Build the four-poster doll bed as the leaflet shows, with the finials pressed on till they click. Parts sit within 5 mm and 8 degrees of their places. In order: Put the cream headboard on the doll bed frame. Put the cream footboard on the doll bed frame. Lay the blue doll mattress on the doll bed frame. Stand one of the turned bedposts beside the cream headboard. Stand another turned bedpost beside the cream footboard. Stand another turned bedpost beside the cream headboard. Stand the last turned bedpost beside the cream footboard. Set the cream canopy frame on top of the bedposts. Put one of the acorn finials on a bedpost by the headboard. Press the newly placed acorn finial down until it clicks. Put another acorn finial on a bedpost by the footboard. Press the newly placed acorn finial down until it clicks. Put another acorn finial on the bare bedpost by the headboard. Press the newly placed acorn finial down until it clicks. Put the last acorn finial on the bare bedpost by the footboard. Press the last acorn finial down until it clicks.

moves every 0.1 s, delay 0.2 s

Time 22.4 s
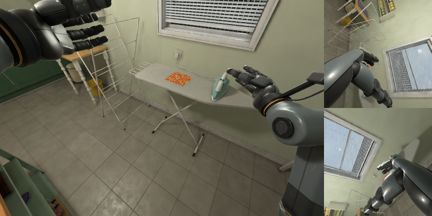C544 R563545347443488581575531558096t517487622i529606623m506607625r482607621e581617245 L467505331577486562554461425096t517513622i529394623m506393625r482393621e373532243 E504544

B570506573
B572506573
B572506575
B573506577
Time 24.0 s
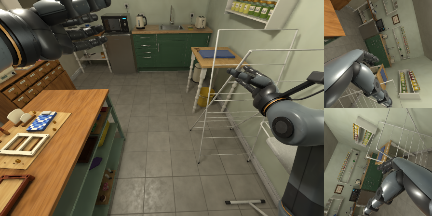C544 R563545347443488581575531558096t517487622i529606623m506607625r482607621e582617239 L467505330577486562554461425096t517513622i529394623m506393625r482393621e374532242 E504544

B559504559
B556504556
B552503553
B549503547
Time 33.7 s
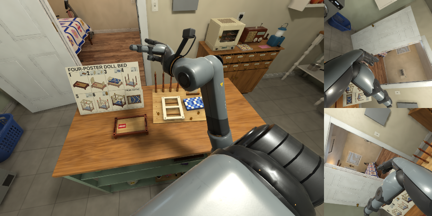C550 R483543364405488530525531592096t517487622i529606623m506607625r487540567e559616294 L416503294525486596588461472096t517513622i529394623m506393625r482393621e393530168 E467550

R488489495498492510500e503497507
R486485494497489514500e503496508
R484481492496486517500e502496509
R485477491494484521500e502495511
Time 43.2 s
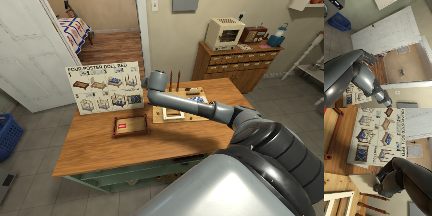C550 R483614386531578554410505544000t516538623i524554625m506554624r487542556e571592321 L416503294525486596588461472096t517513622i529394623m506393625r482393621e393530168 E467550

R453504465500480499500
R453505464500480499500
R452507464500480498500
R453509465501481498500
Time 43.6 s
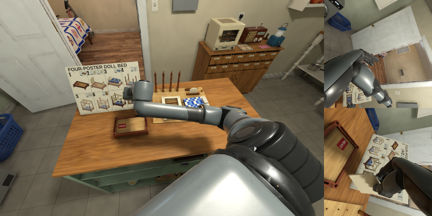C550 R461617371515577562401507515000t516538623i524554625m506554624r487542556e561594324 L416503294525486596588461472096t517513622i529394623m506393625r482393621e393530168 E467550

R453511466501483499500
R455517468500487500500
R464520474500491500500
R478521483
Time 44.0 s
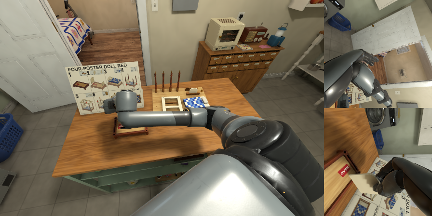C550 R439621356500576565401510489000t516538623i524554625m506554624r487542556e547597325 L416503294525486596588461472096t517513622i529394623m506393625r482393621e393530168 E467550

R491517493t505524489r500501500
R498509498
hold
hold
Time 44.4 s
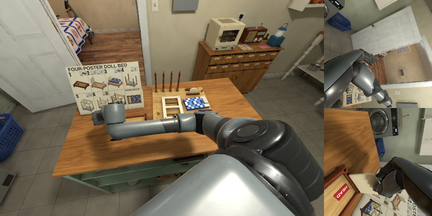C550 R430629349497576565402511483000t517538623i524554625m506554624r486542556e543599323 L416503294525486596588461472096t517513622i529394623m506393625r482393621e393530168 E467550

R500500500
R500501501500499500500
R499502503499497501500
R500502504499497501500
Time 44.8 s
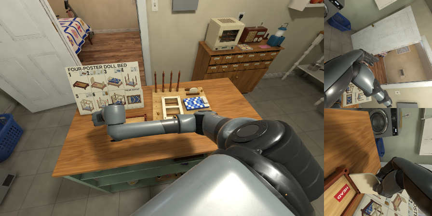C550 R430629349497576565402510483000t517538623i524554625m506553624r486543556e543599323 L416503294525486596588461472096t517513622i529394623m506393625r482393621e393530168 E467550

R500502504499497500500
R500502502
R500503501
R499503500
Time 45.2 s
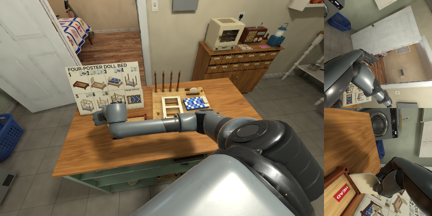C550 R430631351493577564403509478000t517538623i524554625m506553624r486543556e544598324 L416503294525486596588461472096t517513622i529394623m506393625r482393621e393530168 E467550

R498502499
R498501499
R498501500 L500500500
R498501500
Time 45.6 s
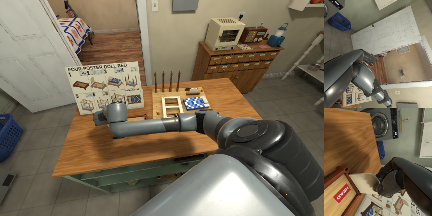C550 R429631351493577564403509478000t517538623i524554625m506554624r486543556e543599324 L416503294525486596588461472096t517513622i529394623m506393625r482393621e393530168 E467550

R500501499500500502500
R503501498500500504500
R506500498499500505500
R506500499498500505500
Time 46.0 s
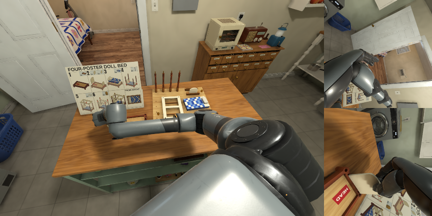C550 R429632351492577564403508478000t517538623i524554625m506554624r486543556e544600323 L416503294525486596588461472096t517513622i529394623m506393625r482393621e393530168 E467550

R506501500497500505500
R505502501496500505500
R504503503496500504500
R503504504495500503500
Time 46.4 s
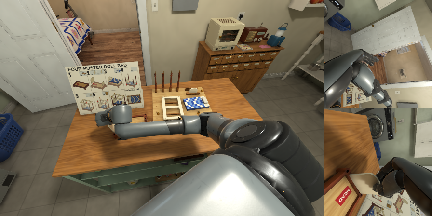C550 R431632350486578561402500478000t517538623i524554625m506554624r486543556e549601321 L416503294525486596588461472096t517513622i529394623m506393625r482393621e393530168 E467550

R502504504496500501500
R500505503497500500500
R500505501498500499500
R500504501
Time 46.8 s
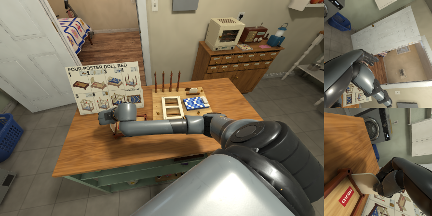C550 R432634352483581556402495479000t517538623i524554625m506553624r486543556e551601321 L416503294525486596588461472096t517513622i529394623m506393625r482393621e393530168 E467550

R500504500
R501505499
hold
R500500500
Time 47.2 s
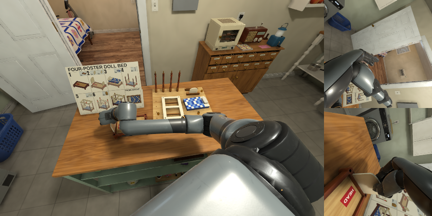C550 R432636352484582555402495479000t517538623i524554625m506554624r486543556e551601321 L416503294525486596588461472096t517513622i529394623m506393625r482393621e393530168 E467550

hold
R500500500500500500500
hold
hold
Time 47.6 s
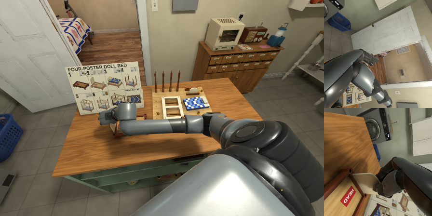C550 R432635352484582555402495479000t517538623i524554625m506554624r486543556e551600321 L416503294525486596588461472096t517513622i529394623m506393625r482393621e393530168 E467550

hold
R500500499t503517494i499489496m500492497
Rt501505499i500497499m500498499
R500499499t500499500i500501500m500501500
Rt500499500
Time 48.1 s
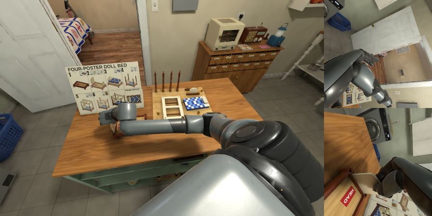C550 R432635352484582555402495479000t517537623i524554625m506554625r486543556e551601321 L416503294525486596588461472096t517513622i529394623m506393625r482393621e393530168 E467550

R501499500t500499500i500502500m500502500
R501497500t500498500i500502500m500502500
R501490498t500494500i501509500m500508500r500499502
R503482498t500488500i501512500m500512500r500499505
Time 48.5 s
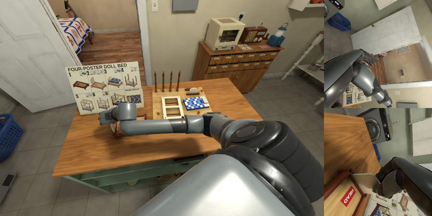C550 R432635352484582555402495479004t517535624i524557625m506556625r486543556e551600321 L416503294525486596588461472096t517513622i529394623m506393625r482393621e393530168 E467550

R515479505500502500500t500490500i501511500m500511500r500499505
R528479514500505500500t500494500m500507500r500499505
R539484522499510500500r500499505
R546489528499515500500r500499505
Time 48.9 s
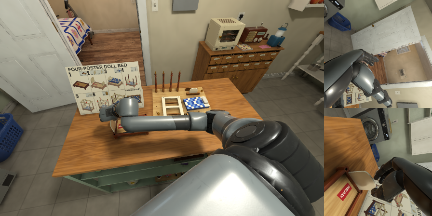C550 R439626354485582556402495482027t517525624i525568625m506568625r487542562e557597323 L416503294525486596588461472096t517513622i529394623m506393625r482393621e393530168 E467550

R548493531500518500500
R547494531500520500500
R547495532500522499500
R547496532501522499500
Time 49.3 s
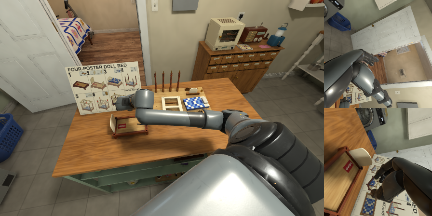C550 R460622367500582557400494508028t516524624i526569625m506569625r487541566e570595319 L416503294525486596588461472096t517513622i529394623m506393625r482393621e393530168 E467550

R547497532501521499500
R548497533500522500500
R547497532500522500500
R547496532500521499500
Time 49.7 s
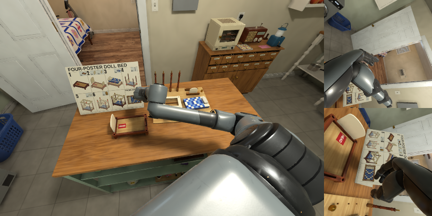C550 R482621381518582554408495540028t516524624i526569625m506569625r487541567e578594315 L416503294525486596588461472096t517513622i529394623m506393625r482393621e393530168 E467550

R547496533500521499500
R547497533501522499500
R547497533501522499500e504495501
R548497534500522499500
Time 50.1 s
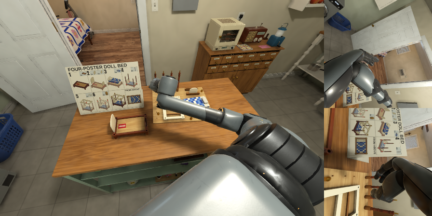C550 R504619394535582545426495567028t516524624i526569625m506569625r487541567e582593313 L416503294525486596588461472096t517513622i529394623m506393625r482393621e393530168 E467550

R548497534500521500500
R548498533500521500500
R548501533501521499500
R548505533501521499500
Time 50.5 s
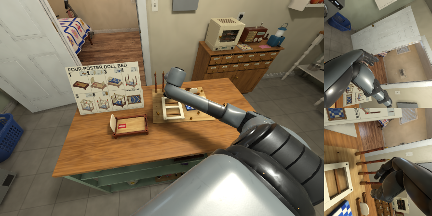C550 R523618407546582533448495585028t516524624i526569625m506569625r487541567e582592314 L416503294525486596588461472096t517513622i529394623m506393625r482393621e393530168 E467550

R546513531500520499500e492498509
R544521530500520500500e490498510
R537532524501515500500
R529538517501510499500
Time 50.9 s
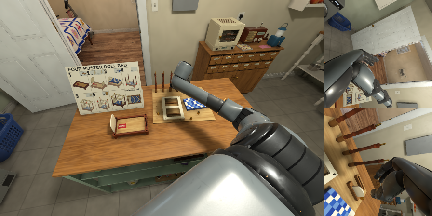C550 R547623421555582514481496598028t516524624i526569625m506569625r487541567e578590318 L416503294525486596588461472096t517513622i529394623m506393625r482393621e393530168 E467550

R518535509500505499500
R508526504500502500500
R502514501
hold
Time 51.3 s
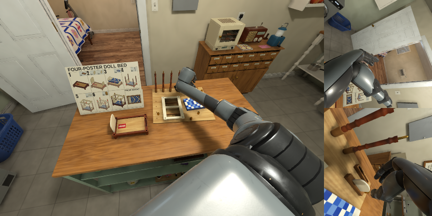C550 R556637426557582508492496600028t516524624i526569625m506569625r487541567e574593319 L416503294525486596588461472096t517513622i529394623m506393625r482393621e393530168 E467550

hold
hold
R501503500t500503500i500495500m500497500
R502507501t500505500i499493500m500495500
R503511501t500505500m500495500
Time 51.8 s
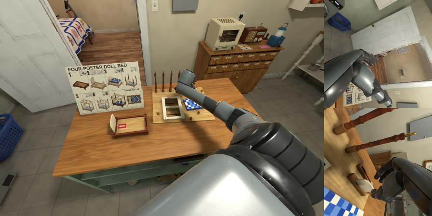C550 R557639426557582508492496600028t516524624i526569625m506569625r487541567e574593318 L416503294525486596588461472096t517513622i529394623m506393625r482393621e393530168 E467550

R503512501t500505500i499493499m500495500
R503511500t500504500i499493499m500495500
R502509500t500504500i499494500m500495500
R501507500t500504500i500495500m500495500
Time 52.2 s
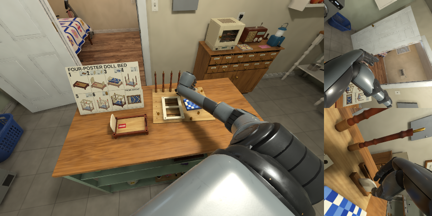C550 R558643426557582508492496600015t517530624i525561625m506563625r487541567e573594318 L416503294525486596588461472096t517513622i529394623m506393625r482393621e393530168 E467550

R500504500t500504500i500495500m500495500
R500502500t500505500i500495500m500494500
Rt500505500m500494500
Rt501504499i500497499m500498499
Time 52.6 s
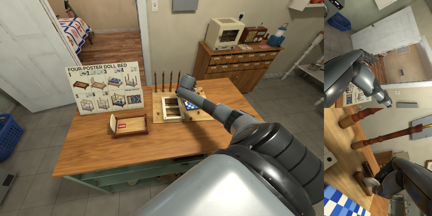C550 R558646426557582508492496600004t517535624i524554625m506557625r487541567e573595318 L416503294525486596588461472096t517513622i529394623m506393625r482393621e393530168 E467550

Rt502514495i499492496m500495496r500500498
Rt503523490i499488494m500491494r500500497
Rt503525489i499486494m500490494
Ri499485494m500489495r500500497
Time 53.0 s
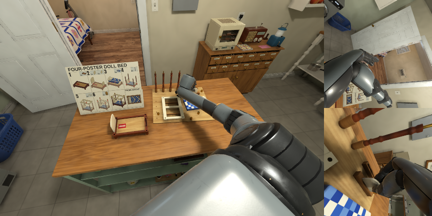C550 R558646426557582508492496600000t517537623i524553625m506554624r487541566e573595318 L416503294525486596588461472096t517513622i529394623m506393625r482393621e393530168 E467550

Rr500500497
hold
Rm500489494r500500497
R501498500
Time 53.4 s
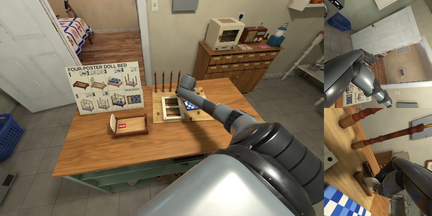C550 R558646426557582508492496600000t516538623i524553625m506554624r487541562e573595318 L416503294525486596588461472096t517513622i529394623m506393625r482393621e393530168 E467550

R501491500
R500483500t504524490r500501497
R498477498
R494473494500498500500
